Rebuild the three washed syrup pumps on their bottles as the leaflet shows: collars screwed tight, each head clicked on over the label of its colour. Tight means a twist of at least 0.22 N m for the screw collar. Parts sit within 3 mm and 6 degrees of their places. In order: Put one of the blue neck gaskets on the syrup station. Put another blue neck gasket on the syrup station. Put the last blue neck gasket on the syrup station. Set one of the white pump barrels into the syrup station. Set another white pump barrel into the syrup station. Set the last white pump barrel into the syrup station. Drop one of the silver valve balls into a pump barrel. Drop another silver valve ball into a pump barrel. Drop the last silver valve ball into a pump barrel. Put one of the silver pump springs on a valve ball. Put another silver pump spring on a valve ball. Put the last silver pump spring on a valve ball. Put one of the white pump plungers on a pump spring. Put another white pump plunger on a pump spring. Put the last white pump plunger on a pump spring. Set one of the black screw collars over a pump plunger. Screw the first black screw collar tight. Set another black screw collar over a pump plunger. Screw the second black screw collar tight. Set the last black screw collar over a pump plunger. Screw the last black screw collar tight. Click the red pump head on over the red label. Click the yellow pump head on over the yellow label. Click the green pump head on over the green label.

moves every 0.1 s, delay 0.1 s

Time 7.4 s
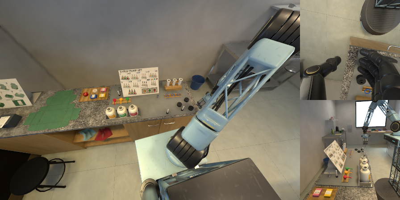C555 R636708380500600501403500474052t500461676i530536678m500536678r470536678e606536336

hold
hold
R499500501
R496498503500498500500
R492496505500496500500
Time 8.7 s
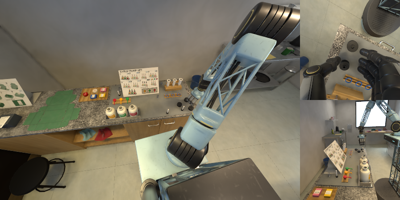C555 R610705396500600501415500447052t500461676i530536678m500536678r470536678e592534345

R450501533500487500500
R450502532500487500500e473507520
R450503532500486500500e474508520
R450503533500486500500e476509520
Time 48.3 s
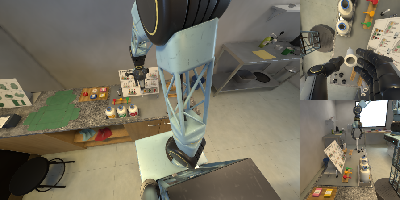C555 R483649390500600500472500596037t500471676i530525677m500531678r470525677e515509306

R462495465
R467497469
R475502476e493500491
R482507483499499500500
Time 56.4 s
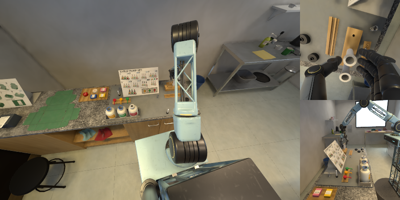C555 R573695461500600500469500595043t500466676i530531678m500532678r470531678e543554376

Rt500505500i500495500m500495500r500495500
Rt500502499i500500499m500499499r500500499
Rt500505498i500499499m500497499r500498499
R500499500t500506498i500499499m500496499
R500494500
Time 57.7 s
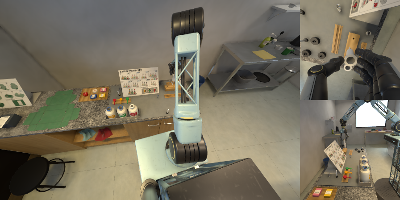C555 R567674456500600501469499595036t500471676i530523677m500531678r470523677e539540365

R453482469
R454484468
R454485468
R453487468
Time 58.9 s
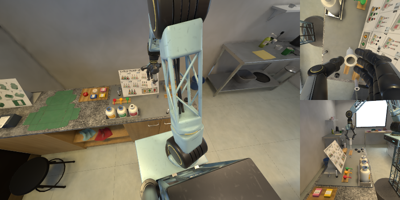C555 R507656416500600500470500596036t500471676i530522677m500531678r470523677e517515325

R453491468500501500500
R453491468
R452491468
R452492468
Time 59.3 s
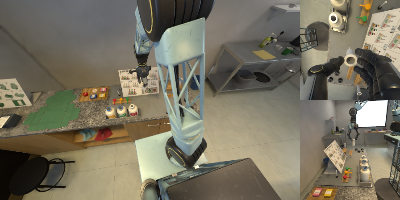C555 R487652402500600501471499596036t500471676i530522677m500531678r470523677e514512315

R452493468
R452493468
R452493468
R453494468
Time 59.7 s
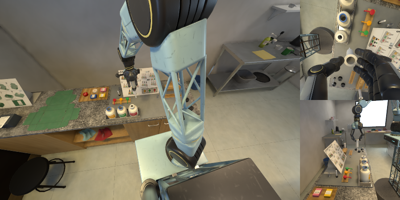C555 R467649389500600501471499596036t500471676i530522677m500531678r470523677e511510307

R454496469499501500500
R457497471
R462499475e487502490
R472503481500500501500
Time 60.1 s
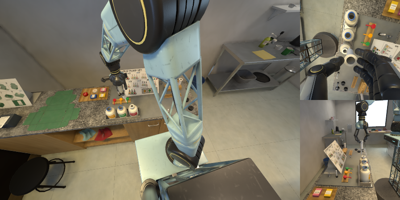C555 R447647375501600500472500596036t500471676i530522677m500531678r470523677e506511302

R480507486
R489509493
R497509498
R501506500
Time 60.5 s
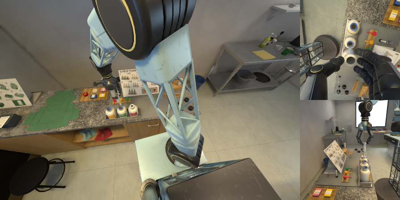C555 R438649369500600500472500596036t500471676i530522677m500531678r470523677e502512301

R501502500m500491498r500499500
hold
hold
R498503499501500500500
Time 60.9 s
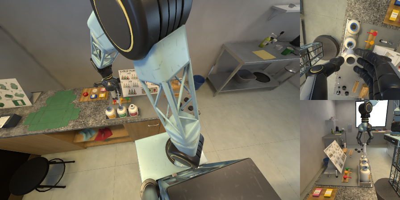C555 R438651369500600500472500596036t500471676i530522677m500531678r470522677e501512301

R496507498502500501500
R495516497
R497525498501500500500
R498535500
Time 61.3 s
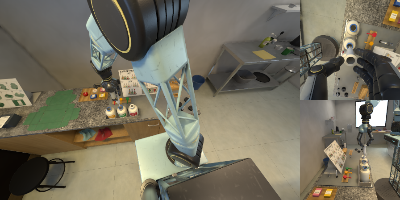C555 R437654368499600502472498596036t500471676i530522677m500531678r470522677e499513302

R499542500
R501545499
R501545500
R500541500
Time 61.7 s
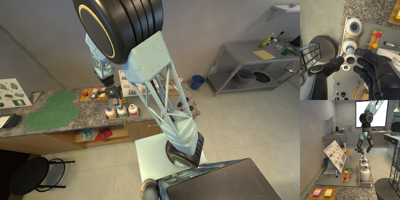C555 R436671368500600502472498596036t500471676i530522677m500531678r470522677e490519307

R500536500
R501529500
R501522500
R500516499
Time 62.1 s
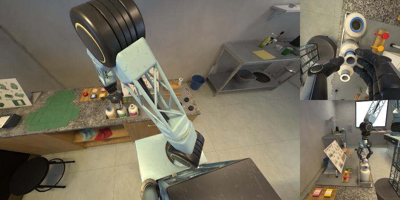C555 R436687368500600502472498596036t500471676i530522677m500531678r470522677e482526314

R500510499
R501505500
hold
R500500500
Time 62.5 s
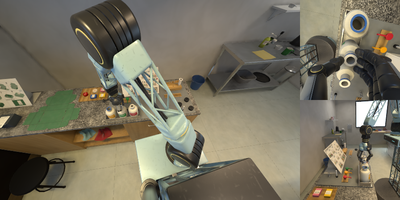C555 R436692368500600502472498596036t500471676i530522677m500531678r470522677e480528316

hold
Rt500504499m500493498
Rt500501500m500498500
R501501500t500499500m500501500
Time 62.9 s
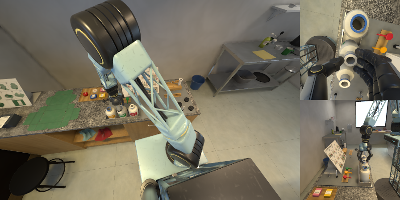C555 R436692368500600502472498596036t500471676i530522677m500531678r470522677e480528316

Ri500501500r500501500
R500499500t500499500i500502500m500501500r500502500
R500494500t500499500
R502489501t500497500i500504500m500503500r500504500
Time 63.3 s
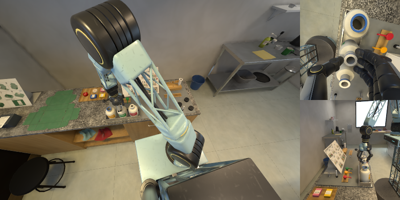C555 R436692368500600502472498596039t500470676i530523677m500532679r470523677e480528316

R512486507t500493499i500509500m500506499r500509500
R524485515500501500500t500491500i500512501m500508500r500513501
R538487523t500493500i500510501m500505500
R547491528m500502500
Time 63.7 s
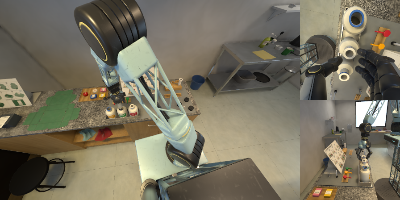C555 R441687371499600503473497596050t500464676i530531677m500537678r470531678e485525316

R552493531i500503500m500499500r500503500e525493515
R553494533m500498500e524495516
R554495533499501500500e525496517
R554496533
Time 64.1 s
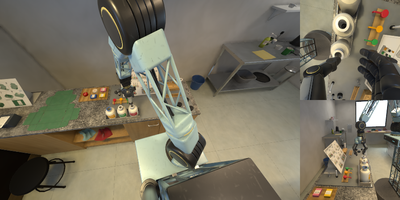C555 R462684384499600502473498596055t500461676i530537678m500539678r470537678e496522322

R555496533
R555496533
R555496533
R554497533
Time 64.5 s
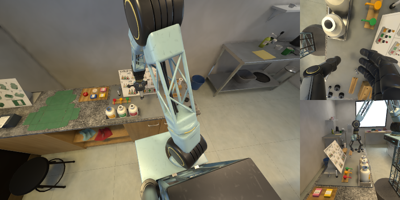C555 R485682398499600501474498596054t500461676i530537678m500538678r470537678e507521330

R554498533500501499500
R554498533
R554498533
R554497533
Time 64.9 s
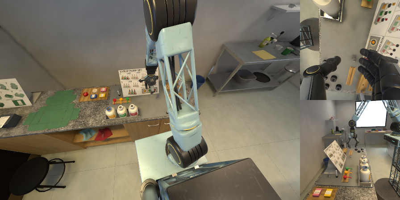C555 R508681412500600501474499597054t500461676i530537678m500538678r470537678e517522338

R554498533500501500500
R554499533
R554499533
R554499533
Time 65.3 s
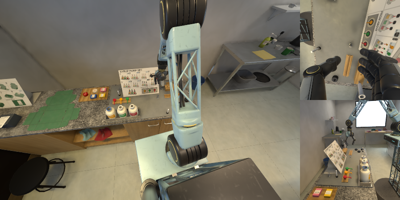C555 R530680426499600501475499597054t500461676i530537678m500538678r470537678e528526347

R554499533e521514522
R554500532
R553500533500501500500
R553500533
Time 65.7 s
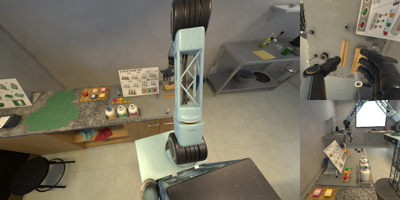C555 R553680440499600501475499597054t500461676i530537678m500538678r470537678e538532356

R554501533
R552502532
R548503529
R542504526500501499500
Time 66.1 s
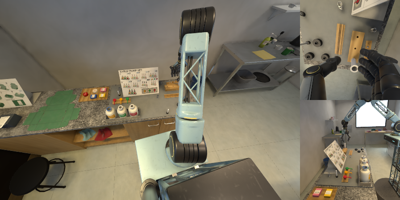C555 R576680454499600500476500597054t500461676i530537678m500538678r470537678e549541366

R532508519
R521512513
R511512506
R503510502
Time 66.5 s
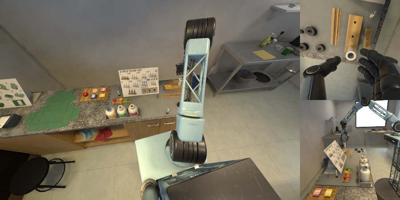C555 R590683463499600499477501597054t500461676i530537678m500538678r470537678e557550373

R499506500
hold
hold
hold
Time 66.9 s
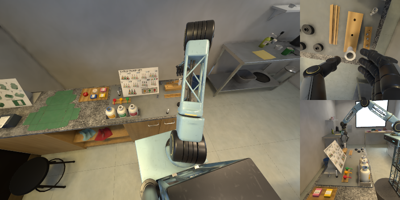C555 R591686463500600500477500597054t500461676i530537678m500538678r470537678e558552374

R500505499
R500510499
R500516499
R499519500
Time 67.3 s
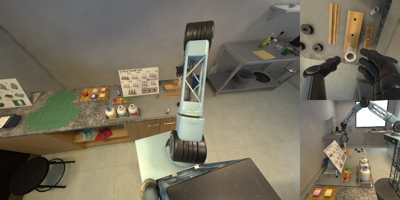C555 R591689463500600500477500597054t500461676i530537678m500538678r470537678e558553375

R499517500
R500511500501500500500
hold
R501501499
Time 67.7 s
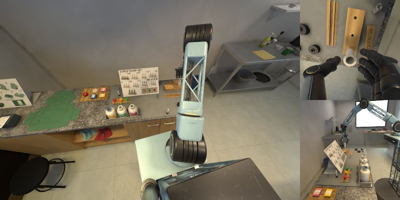C555 R590695463500600500477500597054t500461676i530537678m500538678r470537678e558556377

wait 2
Rt500502500i500498500m500498500r500498500
Rt500505500i500495500m500494500r500495500
Rt500509500i500491500m500491500r500491500
Rt500511500i500489500m500489500r500489500
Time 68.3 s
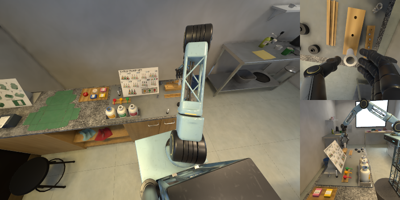C555 R591695463500600501477499597048t500463676i530535678m500534678r470535678e559556377

Rt500505500i500495500m500494500r500495500
Rt500499500i500495500m500499500r500495500
Rt500502499i500501500m500497499r500500499
Rt500506498i500499499m500495498r500499499
R500499500t500508498i500499499r500499499
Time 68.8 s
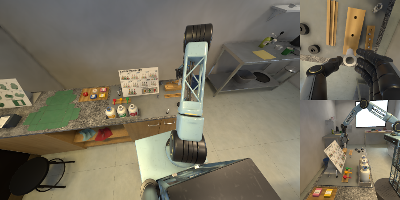C555 R591695463500600501477499597039t500467676i530526678m500530679r470526678e559556377

R500495500
R500488500m500494499
R500477500i500499500m500493498r500499500
R499467499m500492498
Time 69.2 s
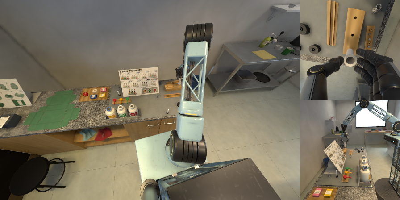C555 R591693463500600501477499597037t500470675i530526677m500531679r470526677e558554376

R491461494r500499500e488478484
R480459489
R465466482
R456475476
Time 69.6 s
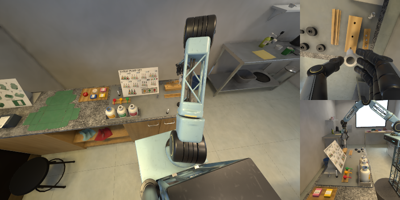C555 R587678461500600501477499597037t500470675i530525677m500530678r470525677e554545369

R451482473
R450484473
R450486473
R450487473
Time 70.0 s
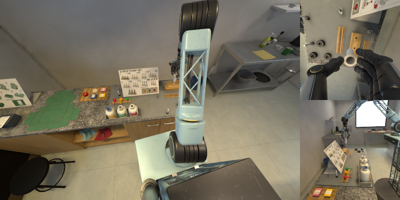C555 R567669450500600501477499597037t500470675i530525677m500530678r470525677e544533358

R449488473
R449488472
R449489472
R449489472
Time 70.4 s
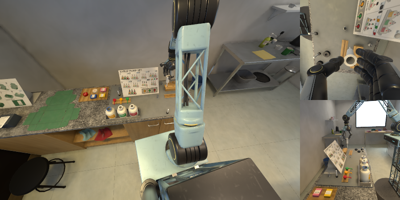C555 R546664439500600501477499597037t500470675i530525677m500530678r470525677e535524346

R448490473
R449490473
R450491473
R450491472499501500500
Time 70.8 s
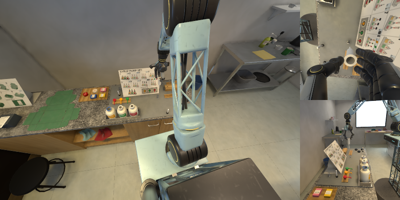C555 R524659427500600501477499597037t500470675i530525677m500530678r470525677e527518335

R449491472
R448492472
R449492473
R450493473e485495481
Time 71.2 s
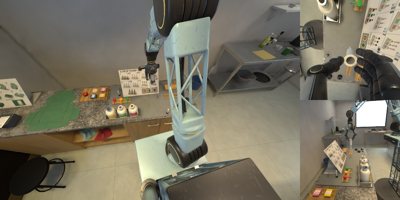C555 R503656415500600501478499598037t500470675i530525677m500530678r470525677e521515326

R449492473
R448493472
R449493472
R449494472
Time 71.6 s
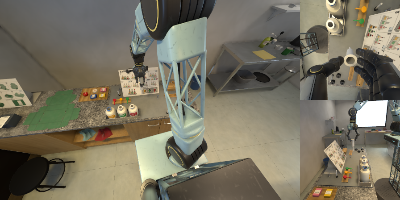C555 R481653403500600501478499597037t500470675i530525677m500530678r470525677e516513318

R449493472
R449494472
R449494473
R448494473
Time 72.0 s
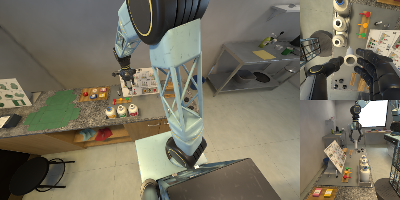C555 R460650391500600500478500598037t500470675i530525677m500530678r470525677e510512313

R448495472
R449495472
R450496472
R450497473
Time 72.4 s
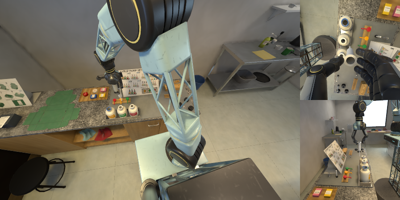C555 R438648379500600500478500598037t500470675i530525677m500530678r470525677e503514309

R454498476
R460500478
R469503483
R478507488e485506497
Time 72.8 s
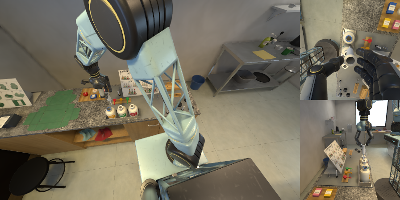C555 R418647369500600500478500598037t500470675i530525677m500530678r470525677e495517307

R489510494
R496509498
hold
R501501500
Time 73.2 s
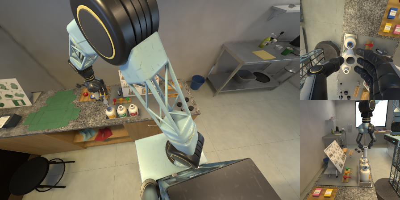C555 R412651365500600500478500597037t500470675i530525677m500530678r470525677e490519307

hold
hold
hold
R498504499501501500500
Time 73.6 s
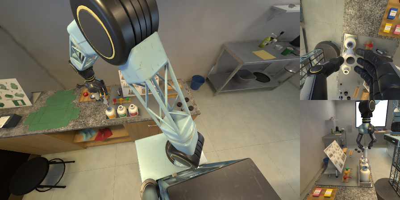C555 R412651365500600500478500597037t500470675i530525677m500530678r470525677e490519307

R496508498
R495517498501500499500
R497526499501500499500
R499536499
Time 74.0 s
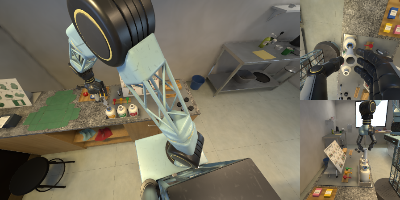C555 R411655365500600501478499598037t500470675i530525677m500530678r470525677e487520308

R500542500
R500544500
R500545500
R501542499
